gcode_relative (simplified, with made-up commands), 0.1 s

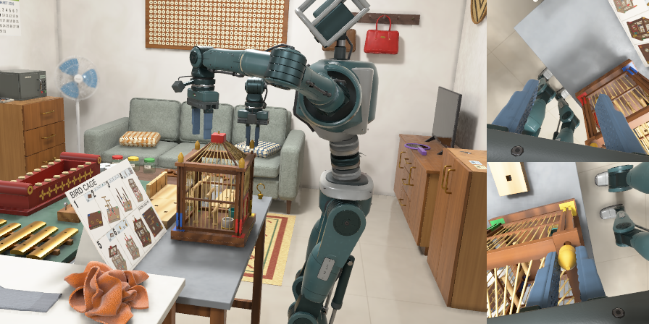R 318 -102 325, 0 0 -100, -100 0 0, 19. L 399 330 432, 0 0 -100, 64 -76 0, 64. Base. Camera 51 1658 689, 16 -96 -24, -98 -18 5

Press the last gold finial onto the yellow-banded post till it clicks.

T1 G91 G1 X0.0 Y-0.4 Z-2.6 A0.0 B0.0 C0.0 S0.0
